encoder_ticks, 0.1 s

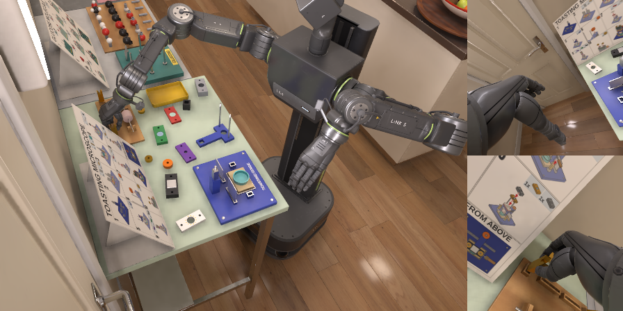R joints 111 51 -122 81 74 -54 58, 643 -360 80, 0 0 -100, 94 -34 0, 5, tips 12 26 104, 15 51 106, 5 37 56, -8 33 51, -18 33 46. L joints 150 64 -118 111 97 -79 42, 470 280 297, 0 0 -100, -100 4 0, 81, tips 13 10 103, 18 -89 104, 3 -90 105, -11 -90 102, -24 -88 86. Torso joints 609. Base. Camera 1048 530 1046, -49 -42 -76, -70 71 6
3314,2629,663,2973,2888,1435,2711,5,12,26,104,15,51,106,5,37,56,-8,33,51,-18,33,46,3755,2778,700,3315,3157,1153,2528,81,13,10,103,18,-89,104,3,-90,105,-11,-90,102,-24,-88,86,609,0,0,2048

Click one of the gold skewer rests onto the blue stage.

3367,2630,676,2990,2919,1380,2692,0,15,44,98,16,34,99,5,37,55,-8,33,49,-18,33,45,3756,2778,701,3315,3158,1153,2528,81,13,10,103,18,-89,104,3,-90,105,-11,-90,102,-24,-88,86,609,0,0,2048
